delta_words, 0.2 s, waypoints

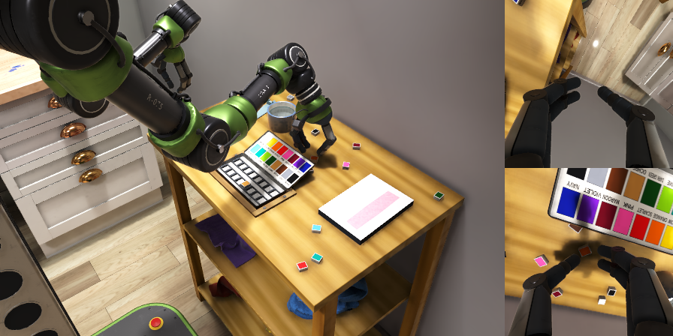R 110 731 930, 0 100 0, -85 0 52, 25, tips 0 -22 145, 12 21 147, -12 20 147. L -277 705 1238, -1 100 0, -85 -1 53, 25, tips 0 22 145, 12 -20 146, -12 -20 146. Base. Camera 771, -4 65 76, 100 6 0

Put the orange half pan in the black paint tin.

R down 9 tipaway 0 close 1t500500500i500500500m500500500 L right 0t500500500i500500500m500500500 B500500500
